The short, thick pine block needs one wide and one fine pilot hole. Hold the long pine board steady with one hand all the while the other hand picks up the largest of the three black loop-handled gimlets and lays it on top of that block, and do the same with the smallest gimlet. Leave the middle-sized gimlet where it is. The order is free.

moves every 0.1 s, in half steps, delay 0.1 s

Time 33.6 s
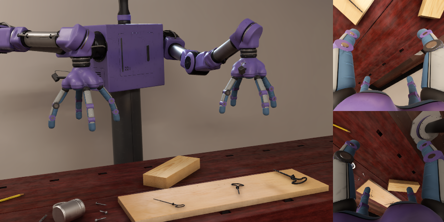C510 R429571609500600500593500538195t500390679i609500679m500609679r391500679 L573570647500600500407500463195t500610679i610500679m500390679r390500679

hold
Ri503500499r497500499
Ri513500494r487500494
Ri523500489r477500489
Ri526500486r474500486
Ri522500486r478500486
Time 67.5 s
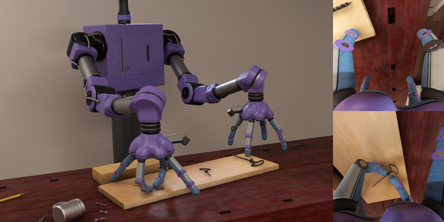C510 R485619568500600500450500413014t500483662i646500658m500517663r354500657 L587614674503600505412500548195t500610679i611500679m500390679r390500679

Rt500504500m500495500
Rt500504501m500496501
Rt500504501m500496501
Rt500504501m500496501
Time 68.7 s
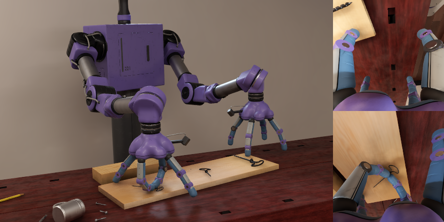C510 R485619568500600500450500413000t500491662i636500665m500509662r362500664 L587614674503600505412500548195t500610679i610500679m500390679r390500679

R490450507500484500500t500503498i494500504m500495496r507500505
R480454513500472500500i494500504m500494496r506500504
R475470517497464499500t500504497i493500504m500493495r506500504
R474484520497462499500i492500504r508500505 Li494500501
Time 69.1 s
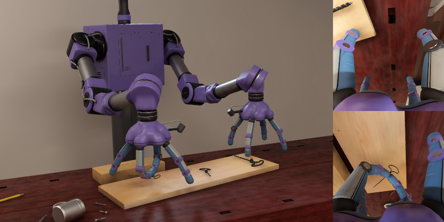C510 R483610569500600499461499408000t500491662i630500669m500509662r369500669 L587614673503600505412500548195t500610679i610500679m500390679r390500679

R475494522500462500500t500505497i492500504m500492494r508500505
R475496522500462500500i493500504r508500504
R474496525499462498500i494500503
R472498525499462498500r504500502
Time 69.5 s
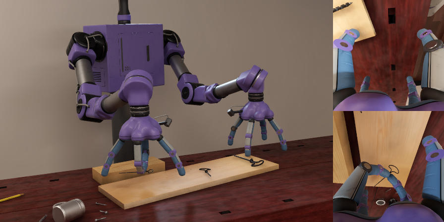C510 R477607575502600497492497400000t500491662i620500675m500509662r380500675 L586614673503600505412500548195t500610679i610500678m500390679r390500679

R473498527499464498500i497500501r503500501
R473498527499464498500
R473496529499462498500 Li494500503
R473496529499462498500
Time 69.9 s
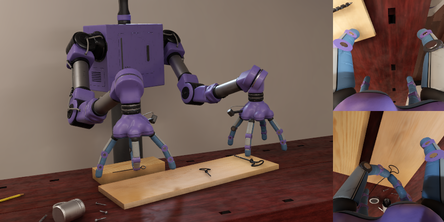C510 R471607581504600496519495402000t500491662i616500676m500509662r384500676 L586614673503600505412500548195t500610679i610500678m500390679r390500679

R472496530497464499500
R472496530497464499500
R472496532500462500500
R473496533500462500500 Li493500502
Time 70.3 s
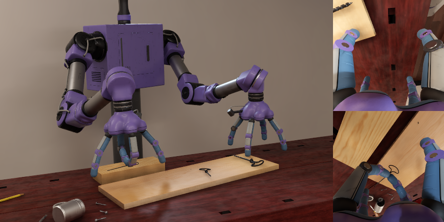C510 R465605587506600495545492411000t500491662i616500676m500509662r384500676 L586614673503600505412500548195t500610679i610500679m500390679r390500679

R473494533500464500500
R471492534500464500500
R472492536500462500500
R473494538501462502500
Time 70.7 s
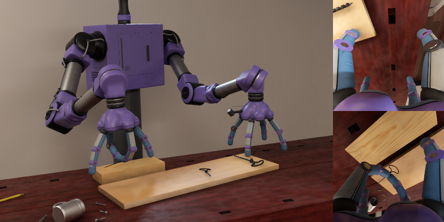C510 R460604595508600495568491427000t500491662i616500676m500509662r384500676 L586614673503600505412500548195t500610679i610500679m500390679r390500679

R475496537500464504500
R475502537500464504500 Li493501503
R475510537501464506500
R476518535500466509500
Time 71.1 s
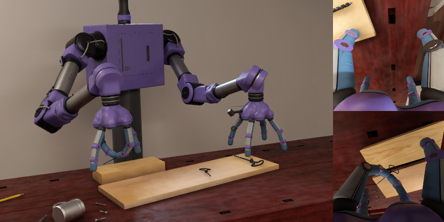C510 R454603603506600496586493449000t500491662i616500676m500509662r384500676 L586614673503600505412500548195t500610679i610500679m500390679r390500679

R481530526501474508500
R486540519503480507500
R491542510507488506500
R497534503506496504500
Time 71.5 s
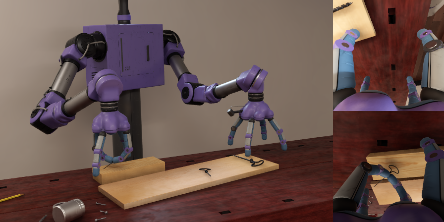C510 R450610608501600498594498466000t500491662i616500676m500509662r384500676 L586614673503600505412500548195t500610679i610500679m500390679r390500679

R500520500
hold
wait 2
Rt500502498m500496497 Li493500502
R500502500t500499500m500499500
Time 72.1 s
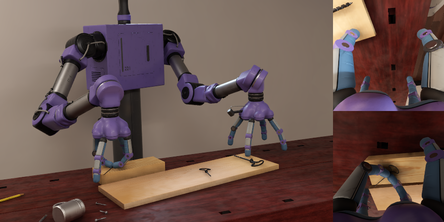C510 R450614609500600500594500466000t500491662i616500676m500509662r384500676 L586614673503600505412500548195t500610679i610500679m500390679r390500679

Rt500498500m500502500
R502496499t500496500m500505500
R510476498499498498500t500489500i508500496m500512500r492500496 Li493500503
R524460496498494496500t500481500i516500491m500519500r481500490
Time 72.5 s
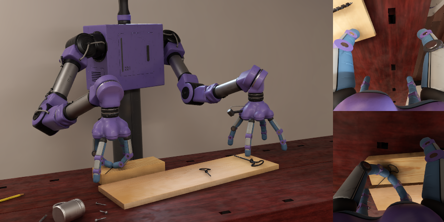C510 R450614609500600500594500466002t500489662i616500676m500511662r384500676 L586614673503600505412500548195t500610679i610500679m500390679r390500679

R555458491496488491500i517500490m500516501r480500488
R583466486493482488500i519500488r482500488
R602478488492478486500t500497501i515500490r488500490
R608490492493478488500i511500492r491500493
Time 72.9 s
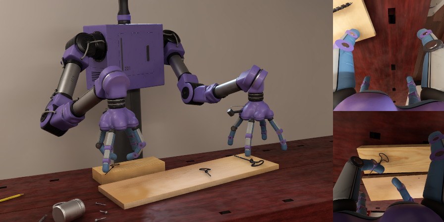C510 R461606607506600497596493474038t500471662i634500666m500529663r364500665 L586614673503600505412500548195t500610679i610500679m500390679r390500679

R608504499494478492500
R608514503496480495500i502500498r497500498
R608516508497480499500
R610514511498478501500i501500499
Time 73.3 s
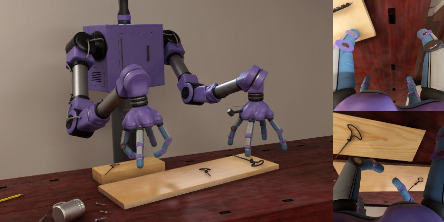C510 R484605606513599495599486490040t500470663i645500659m500530663r354500658 L586614673503600505412500548195t500610679i610500679m500390679r390500679

R610508513498478501500
R610502511498478501500
R609498514499480503500
R609498516497480503500
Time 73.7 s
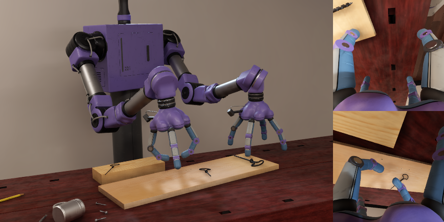C510 R507607608513599498599487506040t500470663i645500658m500530663r354500658 L586614673503600505412500548195t500610679i610500679m500390679r390500679

R609500520497478503500
R608502523497478503500
R607504525495478504500 Li492500502
R606504528493478505500
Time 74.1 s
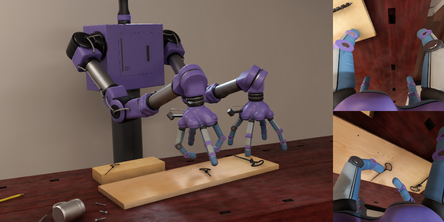C510 R527607612510599499597490520040t500470663i645500658m500530663r354500658 L586614673503600505412500548195t500610679i610500679m500390679r390500679

R607502530493476503500
R605502531493476503500
R601504532492478501500
R595508533491478500500
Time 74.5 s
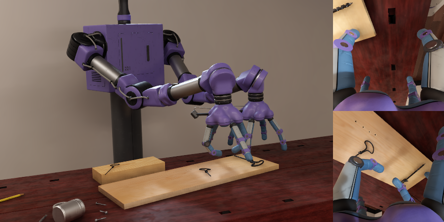C510 R549607618507600498593495537040t500470663i645500658m500530663r354500658 L586614673503600505412500548195t500610679i610500678m500390679r390500679

R579512531491480500500
R563514529491484500500
R546514521491488500500
R531512515493490499500
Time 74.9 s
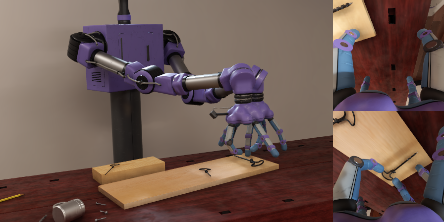C510 R567609625505600493586499551040t500470663i645500658m500530663r354500658 L586614673503600505412500548195t500610679i610500678m500390679r390500679

R517508508 Li492500503
hold
hold
hold
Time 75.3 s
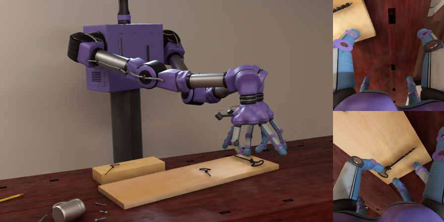C510 R573610628506599490583501556040t500470663i645500658m500530663r354500658 L586614673503600505412500548195t500610679i610500678m500390679r390500679

Li492500504
hold
R498510496500502500500
R498528494500506500500
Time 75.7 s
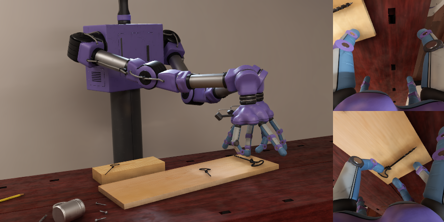C510 R573611628506599490583500556040t500470663i645500658m500530663r354500658 L586614673503600505412500548195t500610679i610500679m500390679r390500679

R497540493500506500500
R498540496 Li493500502
R499528498
hold
